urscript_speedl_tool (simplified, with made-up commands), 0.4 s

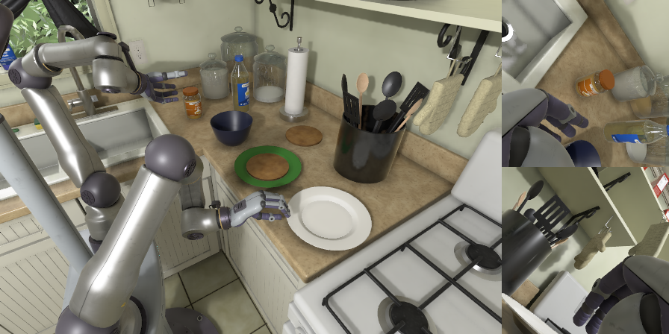R 74 609 550, 86 51 9, 50 -86 12, 20, tips 16 33 137, 24 70 138, 5 70 138, -14 71 134. L -248 342 883, 81 15 57, 52 -64 -57, 106, tips 17 12 136, 28 -115 137, 5 -116 138, -18 -116 134. Camera 656, -1 62 78, 100 2 0

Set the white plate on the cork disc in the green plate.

right: speedl(in_tool([-0.001, -0.007, 0.008, 0.00, 0.00, 0.00]), a=5)
right: rq_move(206)
right: set_thumb([0.000, 0.000, 0.000])
right: set_index([0.000, 0.000, 0.000])
right: set_middle([0.000, 0.000, 0.000])
right: set_ring([0.000, 0.000, 0.000])
left: speedl(in_tool([0.000, 0.000, 0.000, 0.00, 0.00, 0.00]), a=5)
left: rq_move(0)
left: set_thumb([0.000, 0.000, 0.000])
left: set_index([0.000, 0.000, 0.000])
left: set_middle([0.000, 0.000, 0.000])
left: set_ring([0.000, 0.000, 0.000])
